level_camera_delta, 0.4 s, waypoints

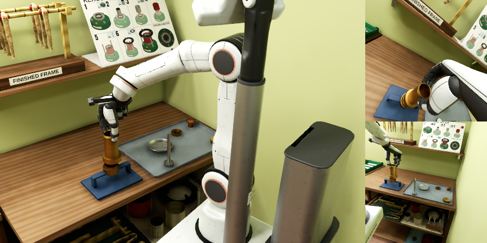R -252 706 1221, -2 100 3, -46 -3 89, 44, tips 22 34 176, 34 100 178, 8 98 178, -14 60 80, -31 60 73. Base. Camera 923, 1 47 88, 100 -2 0

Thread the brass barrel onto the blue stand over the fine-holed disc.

R491502491499496501485t501519496i499491498m500490497r500500500l501500500 B500500500
